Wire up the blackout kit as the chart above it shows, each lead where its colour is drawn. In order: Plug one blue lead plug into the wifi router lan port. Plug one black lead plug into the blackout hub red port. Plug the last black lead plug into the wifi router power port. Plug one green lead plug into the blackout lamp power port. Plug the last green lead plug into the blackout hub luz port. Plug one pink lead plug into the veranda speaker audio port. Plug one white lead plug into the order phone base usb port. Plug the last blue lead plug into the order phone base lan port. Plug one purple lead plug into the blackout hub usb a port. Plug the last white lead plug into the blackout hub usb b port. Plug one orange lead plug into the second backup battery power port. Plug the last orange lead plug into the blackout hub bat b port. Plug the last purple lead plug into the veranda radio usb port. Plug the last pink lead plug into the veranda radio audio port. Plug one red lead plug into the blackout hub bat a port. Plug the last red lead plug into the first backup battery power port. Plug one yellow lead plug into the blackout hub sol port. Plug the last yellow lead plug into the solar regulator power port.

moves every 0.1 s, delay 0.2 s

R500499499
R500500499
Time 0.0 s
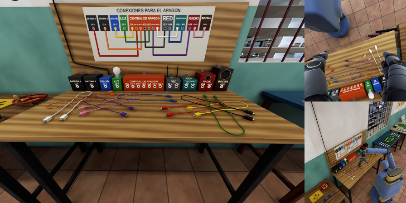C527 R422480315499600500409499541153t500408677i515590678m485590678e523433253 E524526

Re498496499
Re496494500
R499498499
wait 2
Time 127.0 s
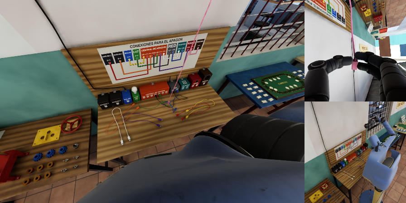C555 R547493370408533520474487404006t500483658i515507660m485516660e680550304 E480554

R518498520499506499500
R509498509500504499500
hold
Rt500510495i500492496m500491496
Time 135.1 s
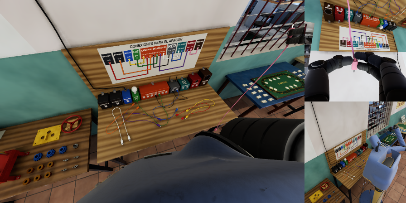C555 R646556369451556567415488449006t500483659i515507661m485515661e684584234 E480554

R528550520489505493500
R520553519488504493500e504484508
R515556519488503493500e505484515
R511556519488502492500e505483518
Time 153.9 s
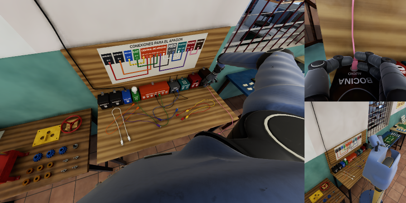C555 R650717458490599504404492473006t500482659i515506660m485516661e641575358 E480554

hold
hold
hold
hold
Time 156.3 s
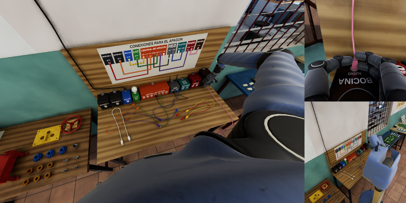C555 R650717458490599504404492473006t500482659i515506660m485516661e641575358 E480554

hold
hold
hold
hold
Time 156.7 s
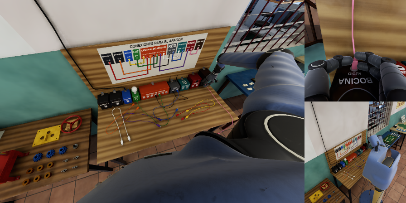C555 R650717458490599504404492473006t500482659i515506660m485516661e641575358 E480554

hold
Rt500509495m500492496
Rt500506497i500499498m500495497
Rt500500498i500507499m500500498
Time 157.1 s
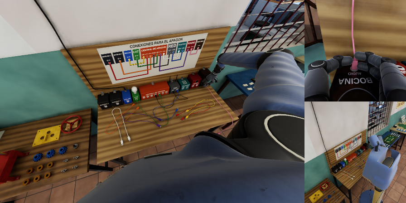C555 R650717458490599504404492473006t500482659i515506660m485516661e641575358 E480554

Rt500497500i500511500m500504500
Rt500496500i500512500m500503499
Rm500503499
Ri500504500m500501500
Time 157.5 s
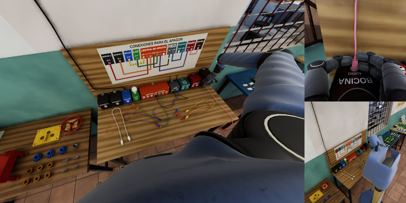C555 R650717458490599504404492473016t500480659i515516660m485519660e641575358 E480554

hold
Rt500501500i500499500
Rt500501500
R500495497
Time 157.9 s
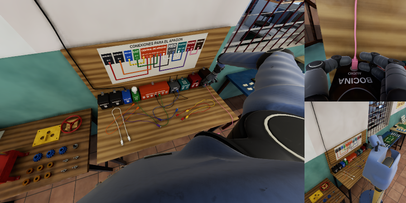C555 R650717458490599504404492473019t500478659i515520660m485520660e641575358 E480554

R502485492
R505475484499500499500
R509472468498500497500
R512476453498500496500
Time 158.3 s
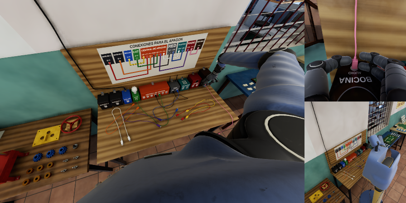C555 R652712455491600504404493473018t500479659i515519660m485520660e646571354 E480554

R518485444499500497500e536486462
R520494440499500498500e533489460
R521499439
R521500440499499500500
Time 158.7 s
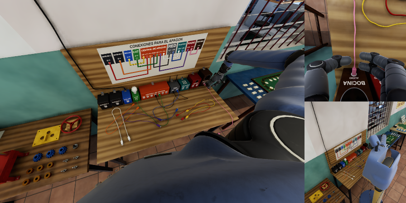C555 R659705434497600503404498474018t500479659i515519660m485520660e663563336 E480554

R522500439498499500500
R521499439499500499500
R521499439499500499500
R521499439
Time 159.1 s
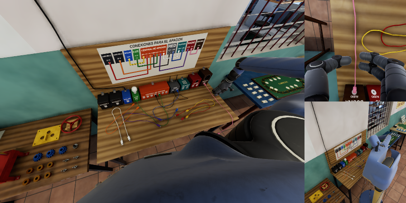C555 R667705411498600502404498473018t500479659i515519660m485520660e676560314 E480554

R521499440499499500500
R521501441
R520507444499500499500
R517514449
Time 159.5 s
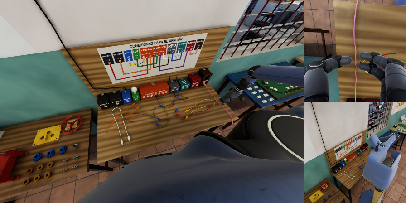C555 R676706386499600501404500472018t500479659i515519660m485520660e683555293 E480554

R512518462
R508516476
R504509488
hold
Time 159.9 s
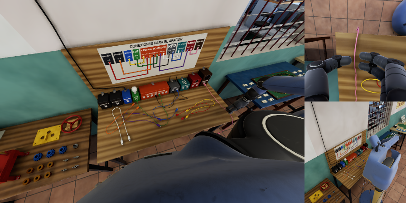C555 R683713367500600500404500472018t500479659i515519660m485520660e685552286 E480554

hold
hold
R499498499
hold
R499498500
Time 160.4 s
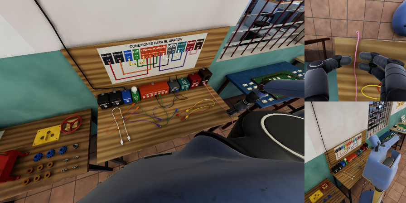C555 R683714366500600500404500472018t500479659i515519660m485520660e685552285 E480554

hold
hold
R499499499
R499505499
R499511499500501500500
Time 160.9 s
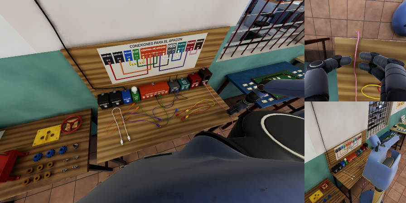C555 R683714366500600500404500472018t500479659i515519660m485520660e685552285 E480554

R499513499
R499511498501502500500
R500508498
R499504499
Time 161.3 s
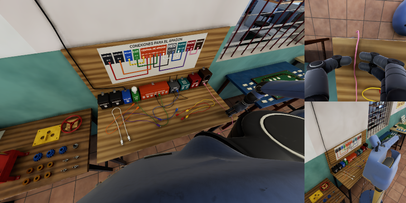C555 R683720366500600500403500474018t500479659i515519660m485520660e684554289 E480554

R499501499500500500500
hold
hold
Rt500504500i500496500m500496500
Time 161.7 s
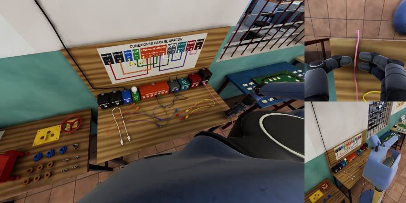C555 R683721366500600500403500474018t500479659i515519660m485520660e684554290 E480554

Rt500505500i500495500m500495500
Ri500495500m500495500
Rt500504500i500495500m500495500
Rt500503500i500495500m500495500
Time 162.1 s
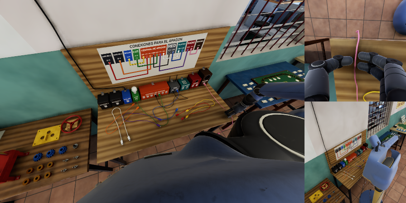C555 R683721366500600500403500474009t500484659i515514660m485515660e684554290 E480554

Rt500504500i500495500m500495500
Rt500504500i500495500m500495500
Rt500504500i500495500m500495500
Rt500505500i500495500m500494500
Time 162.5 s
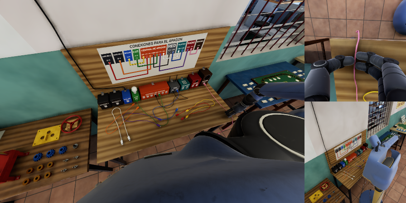C555 R683721366500600500403500474000t500488659i515509660m485509661e684554290 E480554

Rt500505499i500494499m500494499
Rt500502498i500498499m500498498
Rt500505496i500496497m500496497
Rt500507495i500494496m500494496
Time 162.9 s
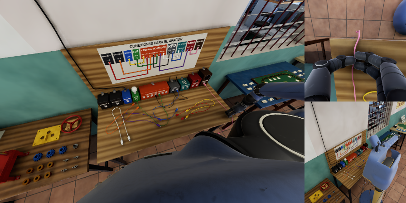C555 R683721366500600500403500474000t500489660i515507661m485507661e684554290 E480554

Rt500508495m500493496
Ri500494497m500494497
hold
hold
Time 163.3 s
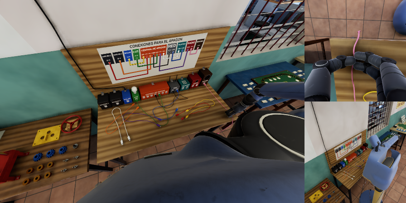C555 R683721366500600500403500474000t500490659i515506660m485506660e684554290 E480554

hold
hold
R500498498
hold
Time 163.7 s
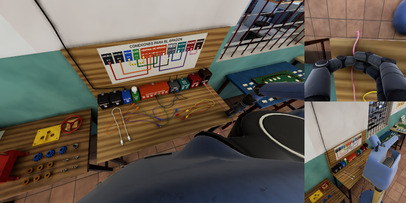C555 R683721366500600500403500474000t500490659i515506660m485506660e684554290 E480554

hold
hold
hold
hold
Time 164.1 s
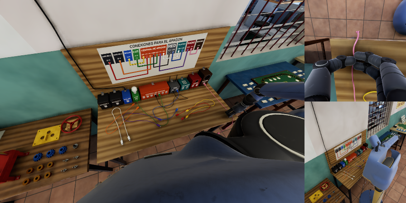C555 R683721366500600500403500474000t500490659i515506660m485506660e684554290 E480554

hold
R498488502
R497477507
R496466512
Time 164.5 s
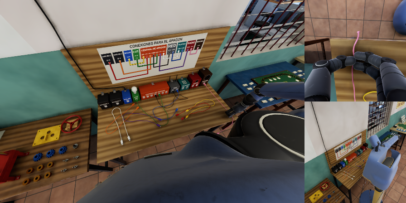C555 R683720366500600500403500474000t500490659i515506660m485505660e684554289 E480554

R494460516500499500500
R491458520
R489460523
R488462525e499505507
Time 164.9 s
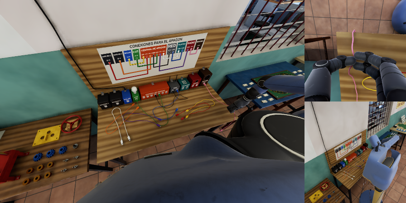C555 R681705373500600501404500474000t500490659i515506660m485505660e685551285 E480554

R487463526
R485464528
R484466527499499500500
R484466528
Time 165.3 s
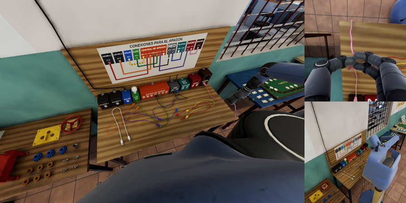C555 R675687386500600501404500474000t500490659i515506660m485505660e685552287 E480554

R484466528
R482467529
R478471528
R472477525
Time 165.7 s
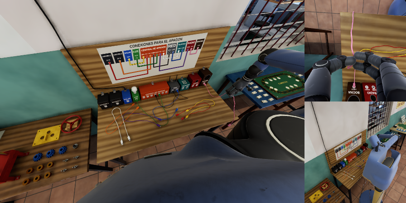C555 R669675397500600501404500473000t500490659i515506660m485505660e683553295 E480554

R465484522
R460494516500501499500
R457503510
R456511505500501500500
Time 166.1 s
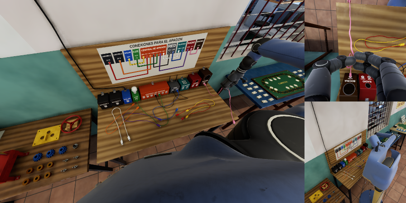C555 R653670407500600500403500474000t500490659i515506660m485505660e680555304 E480554

R457516501500502501500
R458518499500502501500
R459518499500502500500
R458518499500502500500
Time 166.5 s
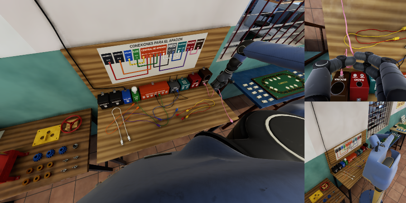C555 R635677409500600500403500476000t500490659i515506660m485505660e676557313 E480554

R458518500
R459519499500502501500e488506523
R460521497e487505524
R462524497501502500500
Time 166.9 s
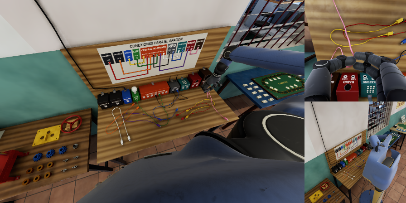C555 R620685409500600500402500479000t500490659i515506660m485505660e672561322 E480554

R464527495501502500500
R467529494500503501500
R469531494500503501500
R471533492500503500500
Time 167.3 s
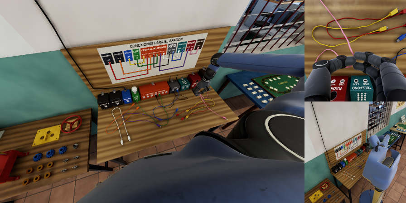C555 R605697408500600500402500482000t500490659i515506660m485505660e666564331 E480554

R473535492501503500500
R475536491501503501500
R477535491501503501500
R480530492
